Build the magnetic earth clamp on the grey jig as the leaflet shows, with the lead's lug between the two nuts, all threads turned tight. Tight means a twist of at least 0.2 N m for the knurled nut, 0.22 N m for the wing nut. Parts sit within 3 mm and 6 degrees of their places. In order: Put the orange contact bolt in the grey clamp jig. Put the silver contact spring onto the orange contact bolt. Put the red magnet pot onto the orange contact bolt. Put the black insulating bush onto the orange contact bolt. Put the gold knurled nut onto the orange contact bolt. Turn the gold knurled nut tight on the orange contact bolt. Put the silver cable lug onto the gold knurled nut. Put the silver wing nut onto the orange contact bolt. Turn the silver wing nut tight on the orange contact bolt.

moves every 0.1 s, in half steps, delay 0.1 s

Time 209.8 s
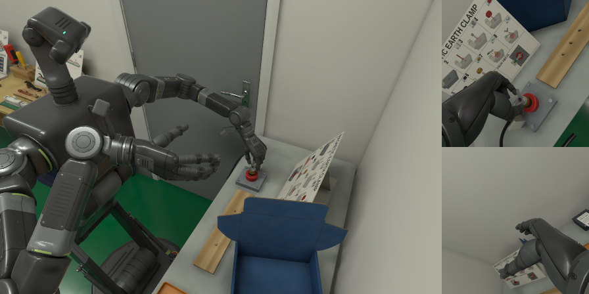C541 R484600364576513563562514423096t515488623i521606624m504606625r487607622l472604602e410635292 L530717466504600504441499581014t516474624i515432625m506457574r490459566l478461560e453658530

L497496499502600487500t498499501
L497498499502606487500i501503500
L497498502499616487500t498499500
L497498502496624486500
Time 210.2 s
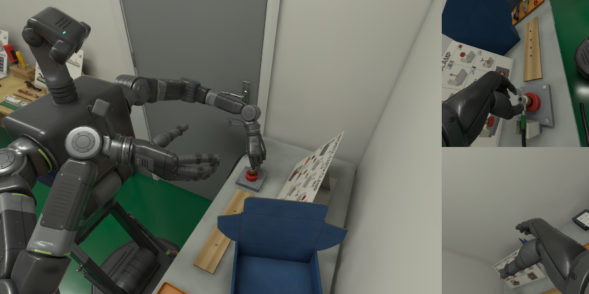C541 R484600364576513563562514423096t515488623i521606624m504606625r487607622l472604602e410635292 L530716466512599501495500600014t515474625i515433626m506457574r490459566l478461560e458660525

L498500501494628490500i500502499
L500498500496616493500
L500496500499590498500
Li499500500
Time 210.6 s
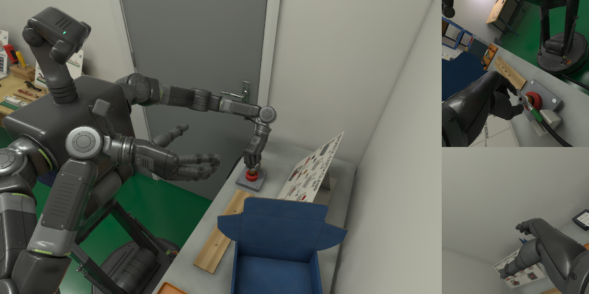C541 R484601364576514563562514423096t515488623i521606624m504606625r487607622l472604602e410635292 L530716466514598484575501566013t515474625i516434625m506457574r490459566l478461560e471664512

L497494499502494499500t498498499i499499500
L495492499503446501500e466494545
L495488499504406502500i500499500e443486573
L496484498507382508500e430484578
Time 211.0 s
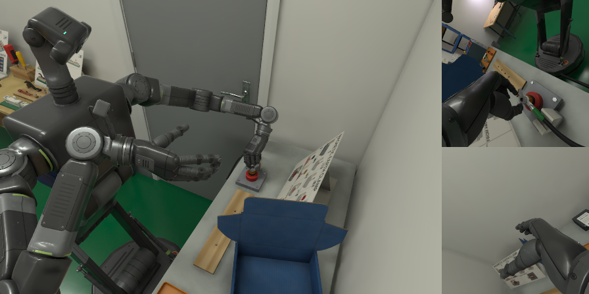C541 R484601364576513563562514423096t515488623i521606624m504606625r487607622l472604602e410635292 L530716466514598486568500574012t514472624i515434625m506457574r490459566l478461560e472663511

L498482497504372511500t501501500e430478574
L501482497503378512500
L502482496500388512500
L502484496497400511500
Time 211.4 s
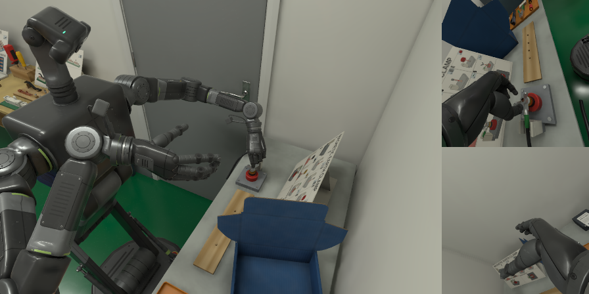C541 R484600364576513563562514423096t515488623i521606624m504606625r487607622l472604602e409635292 L530713466511599502492499600012t514473624i515434625m506457574r490459566l478461560e460659525

L500490496495406508500e473472530
L500494496493408509500e464524510
L498496497492404507500e450592478
L500498500491396508500e449620456
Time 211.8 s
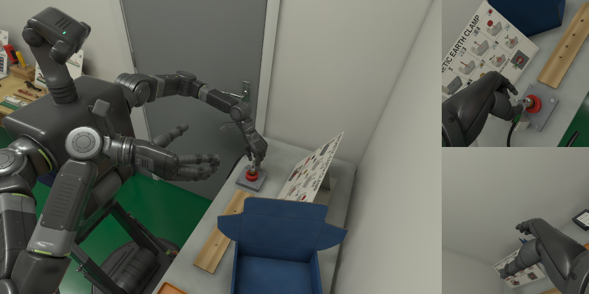C541 R484601364576513563562514423096t515488623i521606624m504606625r487607622l472604602e410635292 L530712465503600503434500575013t514473624i515434625m506457574r490459566l478461560e453655531

L499498503492386507500
L501498502493380504500e483596431
L500498500494376501500
L499500498493372500500
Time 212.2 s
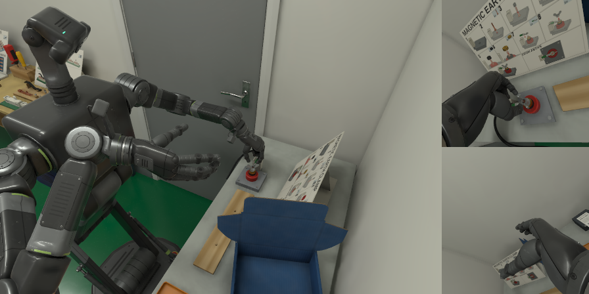C541 R484600364576513563562514423096t515488623i521606624m504606625r487607622l472604602e410635292 L530711466499600497400500509013t514473624i515434625m506457574r490459566l478461560e446676521

L497498499495374499500
L496504498496394498500
L497514495499424498500
L497522495500458500500
